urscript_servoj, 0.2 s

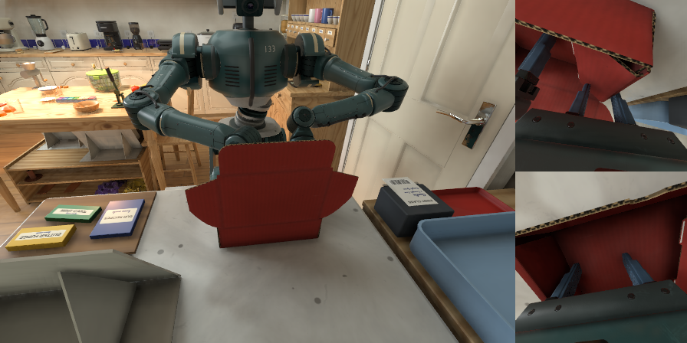R joints 77 16 -85 72 -103 87 -123, 526 -56 15, 1 0 -100, 0 100 0, 75. L joints 79 34 -94 110 -148 73 -90, 544 92 71, 72 -5 -69, -2 100 -9, 39. Torso joints 382. Base. Camera 981 -83 448, -83 10 -54, 12 99 1
servoj([1.3372, 0.2760, -1.4834, 1.2633, -1.7962, 1.5210, -2.1548]) # right
rq_move(82) # right
servoj([1.3716, 0.5977, -1.6443, 1.9217, -2.5891, 1.2808, -1.5654]) # left
rq_move(165) # left
set_torso([0.382])
set_base([0.000, 0.000, 0.0000])

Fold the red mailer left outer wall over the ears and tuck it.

servoj([1.3118, 0.2680, -1.4978, 1.2396, -1.8068, 1.4935, -2.1687]) # right
servoj([1.3676, 0.5446, -1.6932, 1.8632, -2.5916, 1.3193, -1.6110]) # left
rq_move(178) # left
set_torso([0.380])
set_base([0.000, 0.000, -0.0001])
